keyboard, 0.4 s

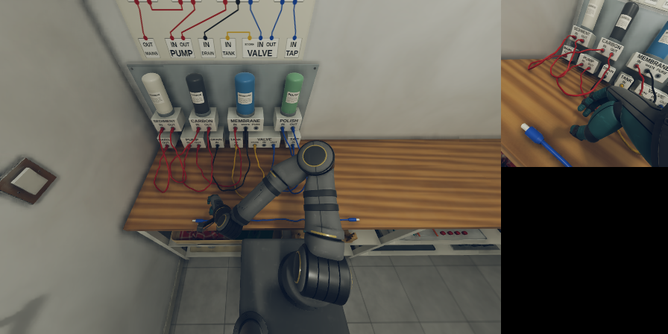R -165 651 294, -43 90 12, -11 -19 98, 26, tips 13 20 104, 20 59 105, 5 59 105. Base. Head 0 52. Camera 1539, 0 79 61, 100 0 0

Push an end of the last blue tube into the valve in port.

> a9 f15 s25 e4 j3
